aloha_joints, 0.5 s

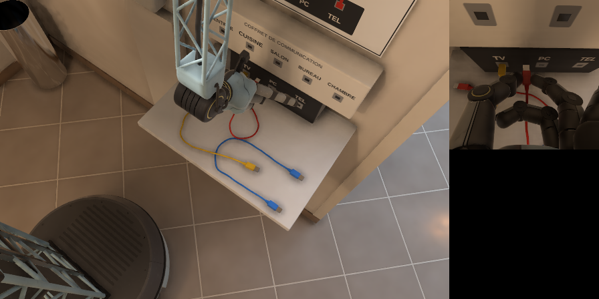R joints 28 72 -4 114 -30 -55 92, 675 -261 970, 74 -1 -67, -3 -100 -1, 10, tips 0 -13 177, 30 129 153, 0 20 177, -30 -26 120. Torso joints 859. Camera 163 -539 1780, 35 24 -91, 60 -80 2
[0.490, 1.248, -0.076, 1.995, -0.516, -0.961, 1.609, 0.07, 0.000, -0.013, 0.177, 0.030, 0.129, 0.153, 0.000, 0.020, 0.177, -0.030, -0.026, 0.120, 0.859]

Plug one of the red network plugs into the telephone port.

[0.608, 1.264, -0.118, 1.815, -0.754, -0.767, 1.765, 0.00, 0.000, -0.005, 0.174, 0.030, 0.129, 0.153, 0.000, 0.011, 0.174, -0.030, -0.026, 0.120, 0.859]
